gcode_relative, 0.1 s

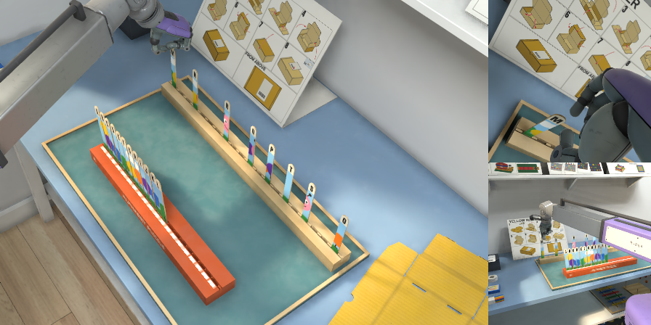R 767 482 168, -7 1 -100, 99 15 -7, 5, tips 18 31 104, 18 65 105, 6 36 87, -9 32 78, -18 32 70. Base. Camera 464 -601 1101, 27 58 -77, 92 -38 4

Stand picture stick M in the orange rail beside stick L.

G91 G1 X0.0 Y1.5 Z-0.7 A0.0 B0.0 C0.0 S4.3
